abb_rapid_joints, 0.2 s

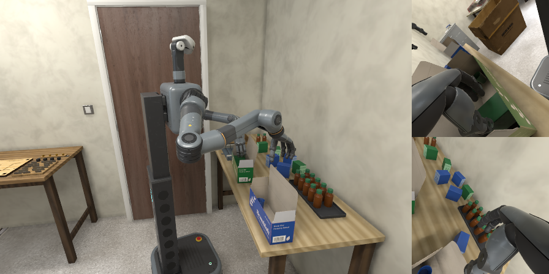R joints -37 58 32 137 67 -68 4, 387 -424 1127, -5 -1 -100, 98 21 -5, 75, tips 16 1 124, 28 93 125, 6 93 125, -17 93 121. L joints 35 44 -57 110 79 -63 -58, 438 22 965, 11 -3 -99, 39 92 1, 45, tips 17 -14 124, 26 -76 125, 6 -75 124, -15 -74 122. Torso joints 833. Base. Camera -238 -1138 1535, 33 89 -32, 93 -36 -3
T_ROB_R: MoveAbsJ [-37.5,57.8,32.0,136.9,67.0,-67.7,3.9], vmax, fine, tool0;
T_ROB_R: g_MoveTo 75.5;
T_ROB_R: Set_thumb [16.3,1.0,123.8];
T_ROB_R: Set_index [27.8,93.0,125.1];
T_ROB_R: Set_middle [5.6,93.0,124.9];
T_ROB_R: Set_ring [-16.7,93.2,121.4];
T_ROB_L: MoveAbsJ [34.9,43.9,-56.8,110.1,78.8,-62.6,-58.4], vmax, fine, tool0;
T_ROB_L: g_MoveTo 45.2;
T_ROB_L: Set_thumb [17.1,-14.0,123.7];
T_ROB_L: Set_index [26.2,-76.0,124.6];
T_ROB_L: Set_middle [5.6,-75.5,124.5];
T_ROB_L: Set_ring [-15.0,-74.5,121.5];
Set_torso [833.1];
Set_base [0.0,0.0,0.0];

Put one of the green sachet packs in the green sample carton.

T_ROB_R: MoveAbsJ [-27.4,64.7,19.2,133.1,63.7,-64.8,8.6], vmax, fine, tool0;
T_ROB_R: g_MoveTo 76.5;
T_ROB_R: Set_thumb [16.4,0.3,123.8];
T_ROB_R: Set_index [27.6,93.6,125.1];
T_ROB_R: Set_middle [5.6,93.7,124.8];
T_ROB_R: Set_ring [-16.6,93.9,121.4];
T_ROB_L: MoveAbsJ [35.8,47.1,-53.4,116.0,80.3,-65.0,-53.0], vmax, fine, tool0;
T_ROB_L: g_MoveTo 57.8;
T_ROB_L: Set_thumb [17.1,-6.9,123.7];
T_ROB_L: Set_index [27.2,-84.5,124.6];
T_ROB_L: Set_middle [5.6,-84.1,124.5];
T_ROB_L: Set_ring [-16.0,-85.1,121.5];
